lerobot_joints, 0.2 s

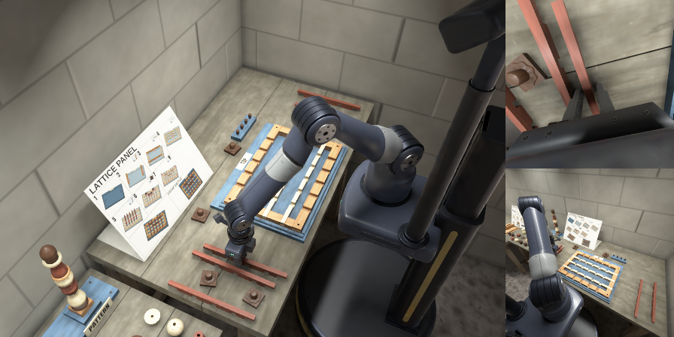R joints -49 59 78 0 43 46, 394 380 23, 0 -1 -100, 4 -100 1, 28. Torso joints 539. Base. Camera 36 1026 1227, 30 -61 -73, -90 -43 -1
{"j1.pos": -48.7, "j2.pos": 59.1, "j3.pos": 77.6, "j4.pos": -0.3, "j5.pos": 43.5, "j6.pos": 46.4, "grip.pos": 26, "t1.pos": 538.7, "forward.pos": 0.0, "left.pos": 0.0, "turn_left.pos": 0.0}

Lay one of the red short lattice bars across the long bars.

{"j1.pos": -48.7, "j2.pos": 59.4, "j3.pos": 77.7, "j4.pos": -0.3, "j5.pos": 43.0, "j6.pos": 46.4, "grip.pos": 26, "t1.pos": 538.8, "forward.pos": 0.0, "left.pos": 0.0, "turn_left.pos": 0.0}
